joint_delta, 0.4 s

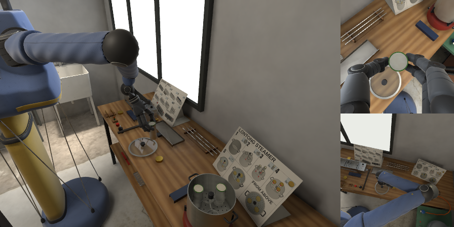R joints 101 52 -129 129 -77 -40 -58, 617 -415 251, 36 -34 -87, -68 -73 0, 37, tips 0 -30 176, 15 29 178, -15 30 178. Torso joints 906. Base. Camera 296 -1335 916, 38 77 -51, 90 -44 -1

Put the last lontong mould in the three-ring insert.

R550594496443485554464485t500508497i500493498m500494498 T497 B500500500
